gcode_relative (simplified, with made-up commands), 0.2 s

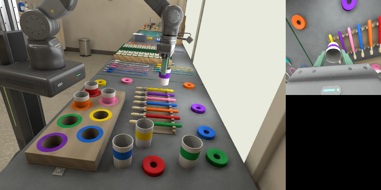R 578 127 123, 0 1 -100, 0 -100 -1, 50. Camera 693 -635 382, -23 86 -46, 95 30 7

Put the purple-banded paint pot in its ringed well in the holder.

G91 G1 X-18.2 Y-42.7 Z0.1 A0.2 B-0.1 C0.0 S47.7
